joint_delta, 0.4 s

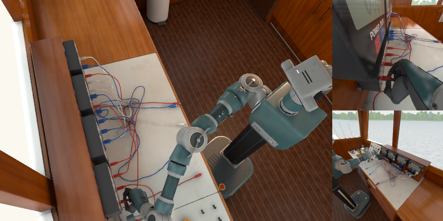R joints 88 0 -120 35 -110 95 -9, 728 -158 880, 51 -29 -81, -52 -86 -2, 0, tips 14 38 106, 18 60 108, 7 45 63, -10 43 56, -22 42 51. Torso joints 647. Base. Camera 740 -7 1985, -35 -30 -89, -77 64 8

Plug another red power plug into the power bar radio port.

R506512501529500506514500t503498500i500499498m500500506r500496506l501498506 B500500500
